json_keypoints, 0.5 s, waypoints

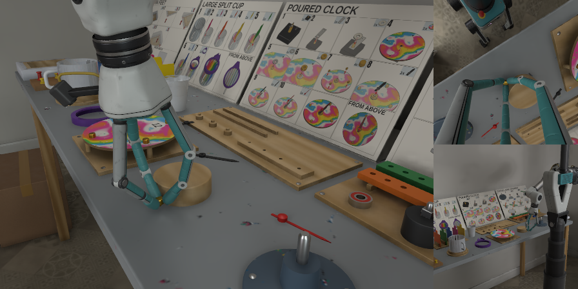R 358 -122 19, 17 9 -98, 87 45 19, 7, tips 0 -10 198, 8 5 199, -9 5 199. Camera 179 -519 284, 53 75 -39, 82 -58 0
{"arm": {"points": [338.3, -131.8, 137.0, 346.6, -127.6, 16.6, 370.1, -115.5, 21.6], "thumb": [0.0, -9.8, 198.2], "index": [7.9, 5.0, 199.4], "middle": [-9.0, 5.0, 199.2]}}

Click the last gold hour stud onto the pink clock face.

{"arm": {"points": [359.1, -60.3, 208.5, 365.5, -57.7, 88.3, 383.1, -48.6, 91.0], "thumb": [0.0, 0.5, 195.0], "index": [-6.8, -3.8, 193.0], "middle": [5.8, -3.2, 193.2]}}
